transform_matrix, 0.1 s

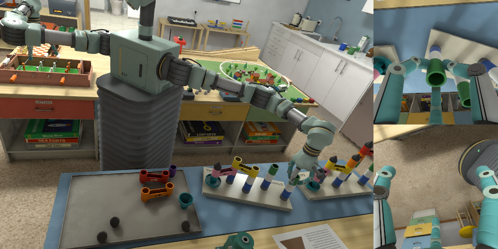R 164 -591 246, 0 0 -100, 0 100 0, 142, tips 0 -82 147, 71 41 147, -71 41 147. L 39 807 133, 1 1 -100, 95 -32 0, 24, tips 0 20 145, 19 -9 144, -17 -9 144. Base. Camera 906 669 777, -76 -33 -55, -50 85 17
right matrix: -1.000 0.000 -0.002 0.164 0.000 1.000 0.003 -0.591 0.002 0.003 -1.000 0.246; gripper: 0.142; thumb: 0.000 -0.082 0.147; index: 0.071 0.041 0.147; middle: -0.071 0.041 0.147
left matrix: 0.323 0.946 0.008 0.039 0.946 -0.323 0.014 0.807 0.016 0.003 -1.000 0.133; gripper: 0.024; thumb: 0.000 0.020 0.145; index: 0.019 -0.009 0.144; middle: -0.017 -0.009 0.144
base: 0.000 0.000 0.000

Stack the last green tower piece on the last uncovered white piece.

right matrix: -1.000 0.000 -0.002 0.164 0.000 1.000 0.000 -0.589 0.002 0.000 -1.000 0.248
left matrix: 0.321 0.947 0.002 0.037 0.947 -0.321 0.007 0.806 0.008 -0.001 -1.000 0.126; gripper: 0.010; thumb: 0.000 0.014 0.142; index: 0.010 -0.004 0.140; middle: -0.008 -0.004 0.140
